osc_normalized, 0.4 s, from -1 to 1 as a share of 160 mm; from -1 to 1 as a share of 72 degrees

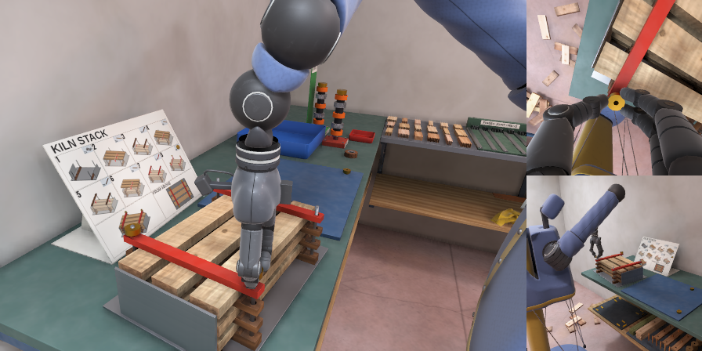R 472 258 1023, 2 -3 -100, 53 -85 3, 17, tips 0 -20 175, 15 18 177, -15 20 177. Base. Camera 193 617 1372, 55 -74 -39, -79 -61 5

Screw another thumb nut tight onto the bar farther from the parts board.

[-0.005, -0.004, -0.014, 0.003, 0.000, 0.000, 0.97, 0.000, 0.000, 0.000, 0.000, 0.000, 0.000, 0.000, 0.000, 0.000, 0.000, 0.000, 0.000]
